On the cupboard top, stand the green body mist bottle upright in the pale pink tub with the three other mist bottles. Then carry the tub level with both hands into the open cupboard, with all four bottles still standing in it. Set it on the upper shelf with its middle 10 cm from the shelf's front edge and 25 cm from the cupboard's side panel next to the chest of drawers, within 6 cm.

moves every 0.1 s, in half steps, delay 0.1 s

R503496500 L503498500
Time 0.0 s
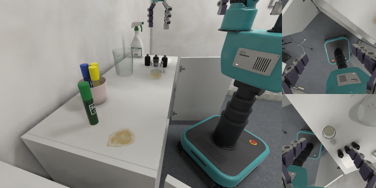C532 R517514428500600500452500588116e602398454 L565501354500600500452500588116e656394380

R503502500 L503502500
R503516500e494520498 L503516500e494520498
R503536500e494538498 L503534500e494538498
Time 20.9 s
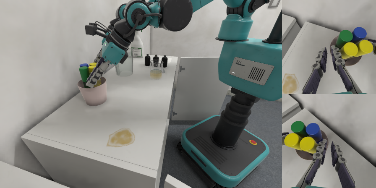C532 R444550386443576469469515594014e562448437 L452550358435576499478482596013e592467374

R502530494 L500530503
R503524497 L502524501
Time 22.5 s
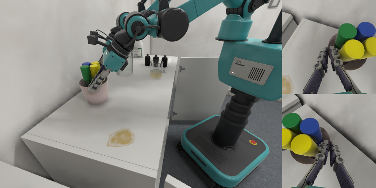C532 R449553383443576469468514594005e563446435 L456553358435576500479483596007e594463373

R605466471497514500500 L598466465502510501500
R619470467498516499500 L609470461503512500500
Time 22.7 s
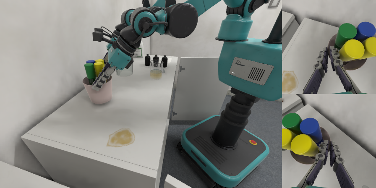C532 R454552382442576471470514594005e568441434 L461551356435576501481483597007e597456372

R626474465498518499500 L613474459503512500500
R629478465498518499500 L616478459501514498500
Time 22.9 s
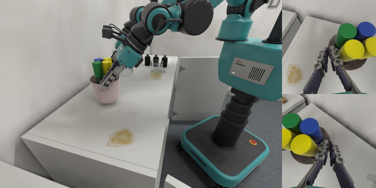C532 R464549379441576473474514596005e573436432 L470549353434575504485483597007e601449369

R629482465498518499500 L616480459501514498500
R629484465498518499500 L616484459501514498500
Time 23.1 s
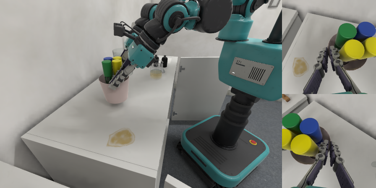C532 R477548375440576476480514597005e578432430 L481548349435576507491483598007e605443367

R629488465498520499500 L616486459503516500500
R630490464497520500500 L616490459503516500500
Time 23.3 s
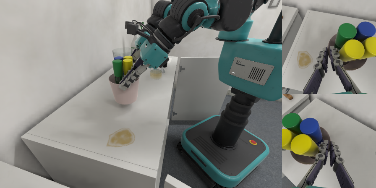C532 R487547372439576479485514598005e584429428 L490547346435576510496483598007e610438365

R632494465497522500500 L616492459503516500500
R629496465497522500500 L615496461501518498500
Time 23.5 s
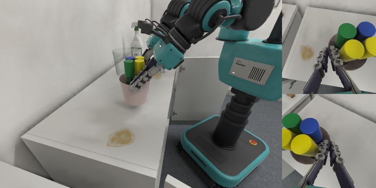C532 R495547370438576482489514598005e589427425 L497547344436575513500483599007e614435362

R629500465498522499500 L613500462501518498500
R628504467498522499500 L610504462501518498500
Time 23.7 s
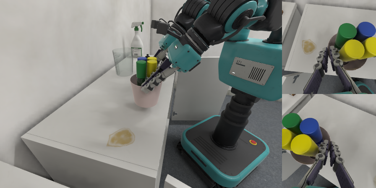C532 R509547366437576486496514599005e594426422 L509547340437575517507483598007e617432360

R628510467498524499500 L610510462501520498500
R626516465497524500500 L608516463501520498500
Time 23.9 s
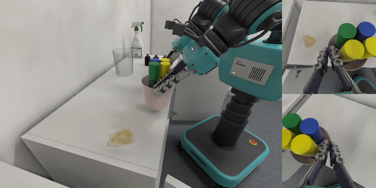C532 R519548363436576490502514599005e598425419 L517548337438576521513483598007e620431357

R626524465499526502500 L606522464501522498500
R621534466499526502500 L601534465501522498500
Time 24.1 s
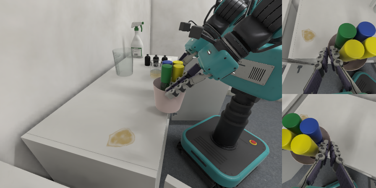C532 R527549361436576493506514599005e602426415 L524549335439575524517483597007e622430353

R614546468500528500500 L592546468501524498500
R593560474498528499500 L572560474503522497500
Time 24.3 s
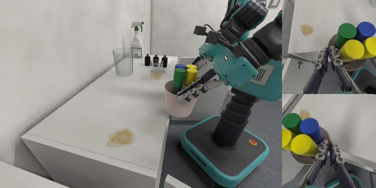C532 R539553357435576499515514598005e606429409 L534553332441575530526483595007e623432349

R569572480498526499500 L550572482501522498500
R536584491498522499500 L521582491500518497500
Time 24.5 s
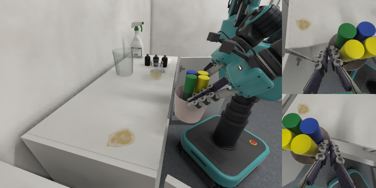C532 R545557355435576503520514597005e608433403 L538557330443575533531483593007e622436345

R511588499497518500500 L498588499500514497500
R489584507498514499500 L481582504500510497500
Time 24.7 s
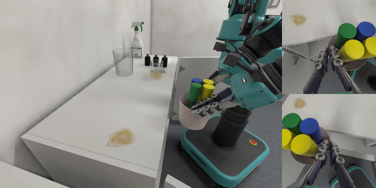C532 R547564354435576506526514596005e607440398 L539564329445575536536483592007e619442342

R478572510498512499500 L472570508501506498500
R477552512 L474550509501504498500
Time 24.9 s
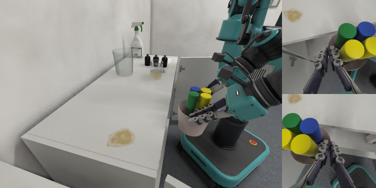C532 R546572354436576508529514595005e605445395 L538572330446575538539483590007e615448340

R483532511 L481532507
R489516509499504502500 L490514505
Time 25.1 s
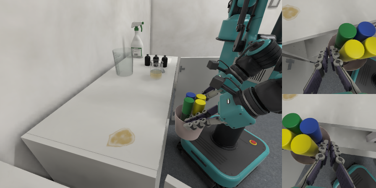C532 R544577355436576509530514594005e604449393 L535577331447576539541483590007e613452339

L496504502
hold
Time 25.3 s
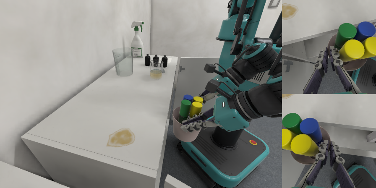C532 R544578355436576509530514594005e603450393 L534578331447576539541483590007e613453339

hold
hold
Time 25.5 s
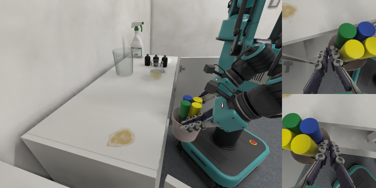C532 R543578355436576509530514594005e603450393 L534578331447575539541483590007e612453339

R500498506 L501498498
R500506506e497514500 L503506500e498514499
R500518506e497526500 L503518500e498526499
